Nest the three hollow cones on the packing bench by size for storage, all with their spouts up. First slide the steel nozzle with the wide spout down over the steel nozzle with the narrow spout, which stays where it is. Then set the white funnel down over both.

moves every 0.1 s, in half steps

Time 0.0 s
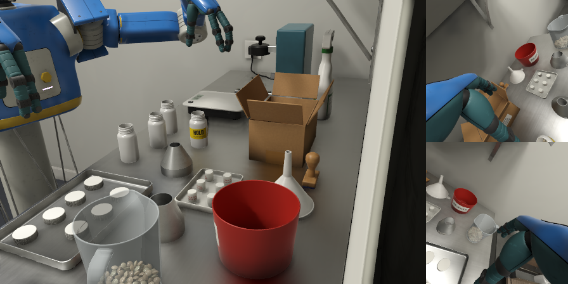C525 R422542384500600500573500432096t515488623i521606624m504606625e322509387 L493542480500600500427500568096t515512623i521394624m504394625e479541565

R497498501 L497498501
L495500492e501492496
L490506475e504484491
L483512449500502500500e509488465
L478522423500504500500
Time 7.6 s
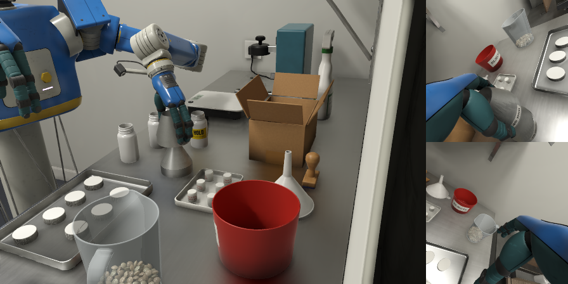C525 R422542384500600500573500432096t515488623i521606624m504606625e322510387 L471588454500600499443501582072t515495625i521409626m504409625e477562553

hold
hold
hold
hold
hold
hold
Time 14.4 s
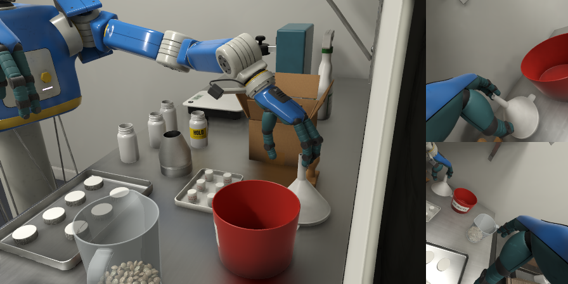C525 R422542384500600500573500432096t515488623i521606624m504606625e322509387 L532586413511599492424514564058t515487625i524415625m506415625e471551507

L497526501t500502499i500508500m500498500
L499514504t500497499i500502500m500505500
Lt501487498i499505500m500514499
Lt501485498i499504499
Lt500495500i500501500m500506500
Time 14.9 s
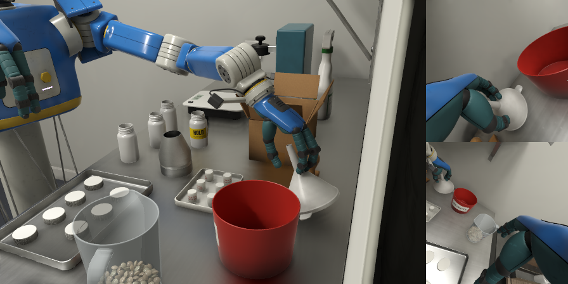C525 R421542384500600500573500432096t515488623i521606624m504606625e322509387 L532590412511599491424514564036t516474623i523425625m506421625e471553507

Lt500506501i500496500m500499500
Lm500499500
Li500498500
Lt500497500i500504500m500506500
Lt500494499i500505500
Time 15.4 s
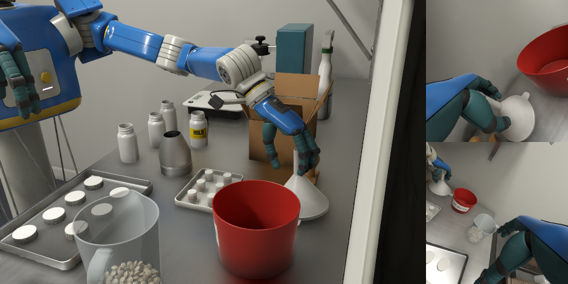C525 R422542384500600500573500432096t515488623i521606624m504606625e322509387 L532591413511599492424514564042t516479624i523423625m507422625e471553507

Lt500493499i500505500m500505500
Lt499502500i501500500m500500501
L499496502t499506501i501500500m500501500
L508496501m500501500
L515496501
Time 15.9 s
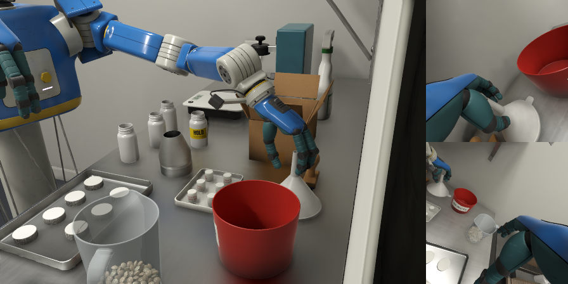C525 R422542384500600500573500432096t515488623i521606624m504606625e322509387 L533590412511599492424514564038t515479624i524426625m507426625e471553507

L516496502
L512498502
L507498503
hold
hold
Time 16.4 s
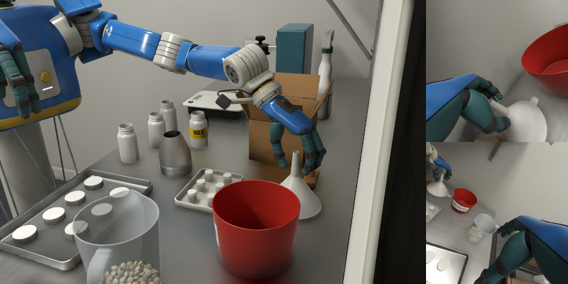C525 R422542384500600500573500432096t515488623i521606624m504606625e322509387 L536590412511599492424514564038t515480624i524426625m507427625e470551504

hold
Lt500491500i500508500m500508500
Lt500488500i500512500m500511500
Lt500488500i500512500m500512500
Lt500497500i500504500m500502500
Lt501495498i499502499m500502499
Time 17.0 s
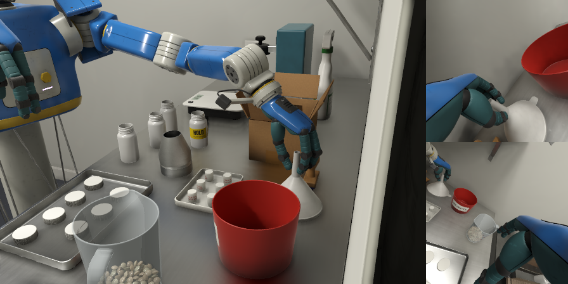C525 R422542384500600500573500432096t515488623i521606624m504606625e322509387 L536590412511599491424514564015t515468624i524438625m507438625e470551504

Lt500496500i500505500m500505500
Lt500497500i500504500m500504500
Lt500502500i500499500m500499500
Lt501494498i499500499m500501499
Lt502487495i499504498m499504497
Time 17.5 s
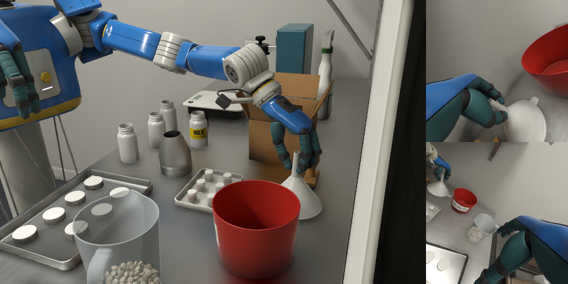C525 R422542384500600500573500432096t515488623i521606624m504606625e322509387 L536590412511599491424514564013t515467624i524439625m507439625e470551504

Lt502485495i499507498m499507497
hold
L497490503t501488496i498507497m500507497
L497476503
L496454505i498507498
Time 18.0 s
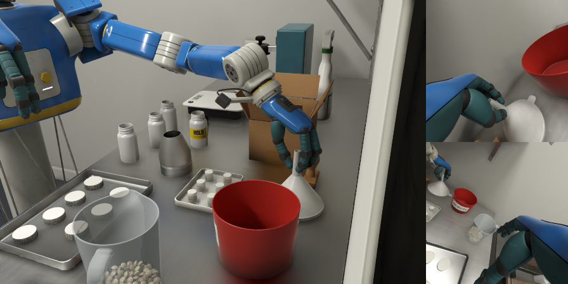C525 R422542384500600500573500432096t515488623i521606624m504606625e322509387 L536589412511599491424514564009t516464623i523440624m506440624e470551504

L490426509e512464507
L476408519e519468522
L450410535e528482549
L427426551e532500568
L413446561e529508575
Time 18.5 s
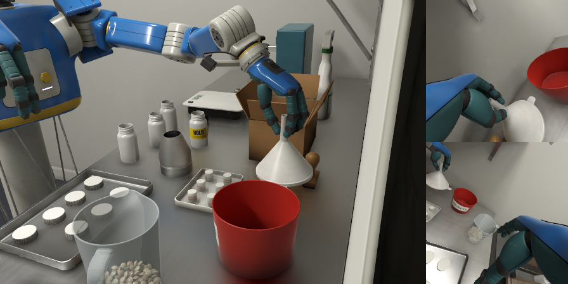C525 R422542384500600500573500432096t515488623i521606624m504606625e322509387 L528571417511599491424514564009t516464623i523440625m506440624e476546514

L407458565501500503500e522512572
L402464565t500488496i499507498e517506567
L402464565503500503500
L400466567
L400470567503500503500
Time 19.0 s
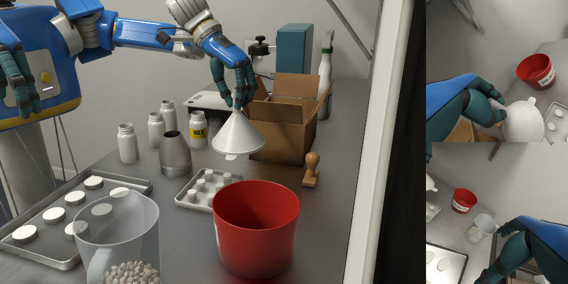C525 R422542384500600500573500432096t515488623i521606624m504606625e322509387 L505562433511599492424513564009t515464623i524441625m506440624e480548531

L398478566
L400488565502500505500
L402496565
L411502560
L429504546e500502522
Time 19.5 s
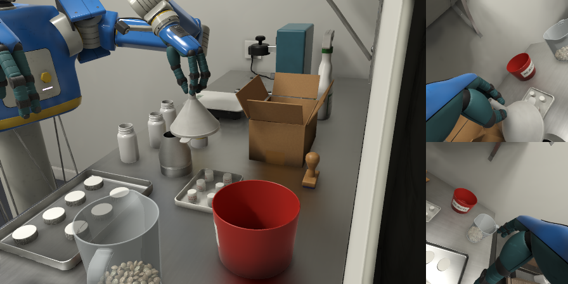C525 R422542384500600500573500432096t515488623i521606624m504606625e322509387 L482559449509599493424512564009t515464623i524441625m506440624e481549541

L451504533
L476502517
hold
hold
hold
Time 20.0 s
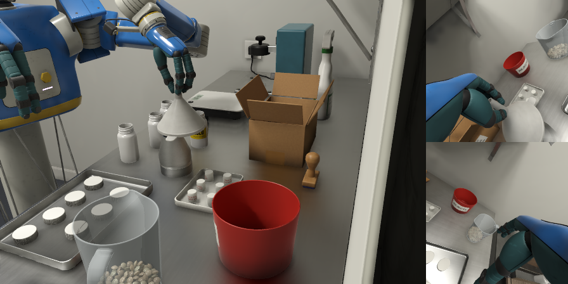C525 R422542384500600500573500432096t515488623i521606624m504606625e322509387 L476560453508599493424511564009t515464623i524441625m506440624e481549543

L486508508
L476522512497500501500
L472548517496500500500
L475564516493500502500
L482564513t499487496m500506498
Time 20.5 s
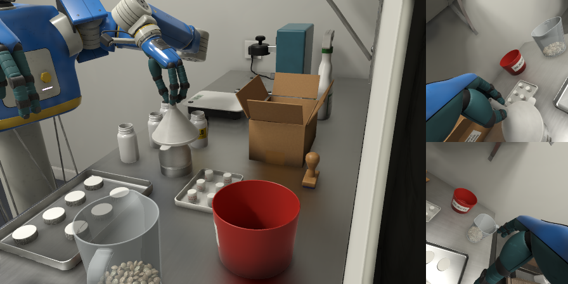C525 R422542384500600500573500432096t515488623i521606624m504606625e322509387 L471569455508599491424512564009t515464623i524441625m506440624e480555547

L493550506
L499534502
L498524499
L497512501
hold
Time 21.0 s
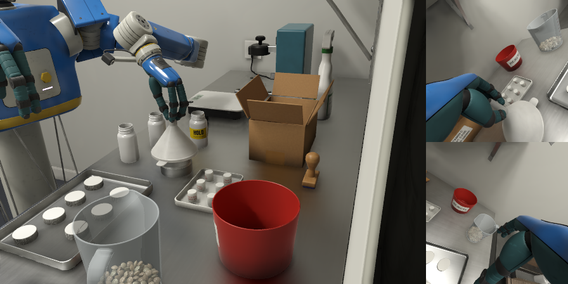C525 R422542384500600500573500432096t515488623i521606624m504606625e322509387 L470578455507599490424512564009t513464623i523441625m506439625e478560550

hold
L499498502t501491497i499504498m500506498
L499500502t500497499i500501499m500502499
Lt500501500i500499500m500499500
L497496501t500503500i500497500m500497500
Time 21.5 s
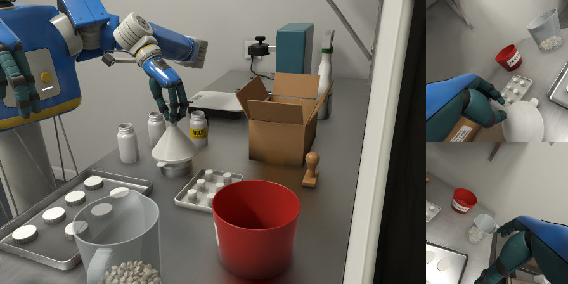C525 R422542384500600500573500432096t515488623i521606624m504606625e322509387 L470578455507599490424512564011t513465624i524440625m506439625e478560550

L497480501t500505500i500495500m500495500
L499462502t501518500i501484500m500483500
L500434504t501523500i500477500m500479500
L506416511t501518500i500482500m500484500
L525412531t501510500
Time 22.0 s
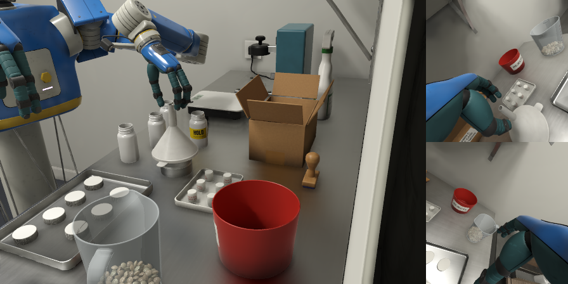C525 R422542384500600500573500432096t515488623i521606624m504606625e322509387 L471568456507599490424512564054t514487624i524418625m506418625e480555548

L548424555e503454555
L564444574e495464586
L568460580e487470591
L556476566
L540482547
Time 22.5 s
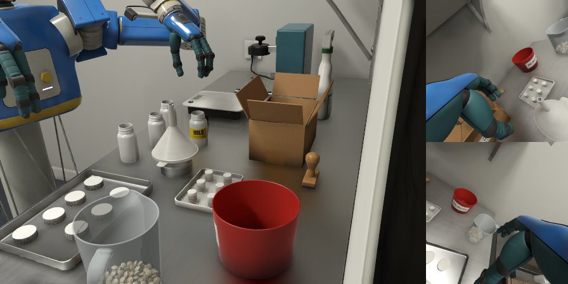C525 R422542384500600500573500432096t515488623i521606624m504606625e322509387 L485555471507599490424512564060t515491624i524416625m506416625e478546565

L519490524
L506494507
L498498499
hold
hold
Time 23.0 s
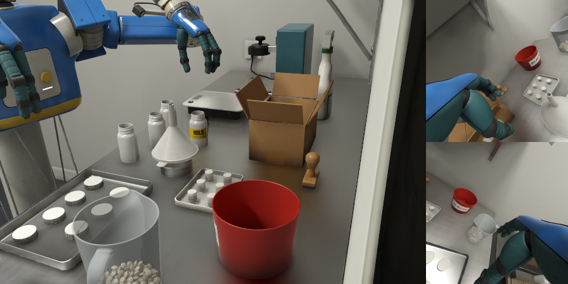C525 R422542384500600500573500432096t515488623i521606624m504606625e322509387 L487554474507599490424512564060t515491624i524416625m506416625e477546569

hold
hold
hold
hold
hold
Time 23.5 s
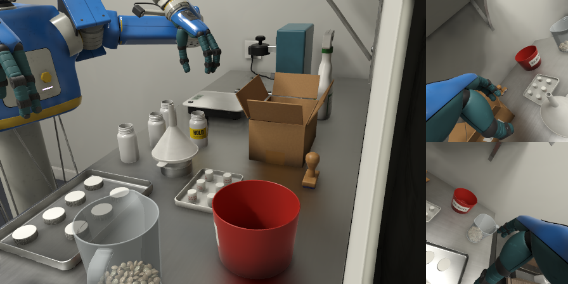C525 R422542384500600500573500432096t515488623i521606624m504606625e322509387 L487554474507599490424512564060t515491624i524416625m506416625e477546569

hold
hold
hold
hold
hold
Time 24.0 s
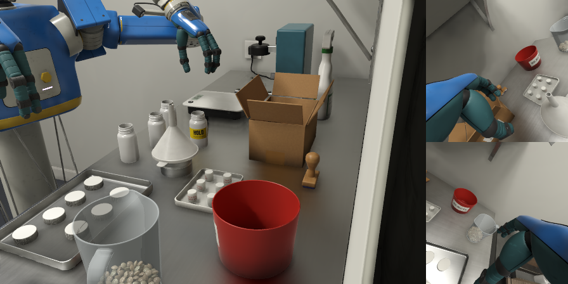C525 R422542384500600500573500432096t515488623i521606624m504606625e322509387 L487554474507599490424512564060t515491624i524416625m506416625e477546569

done
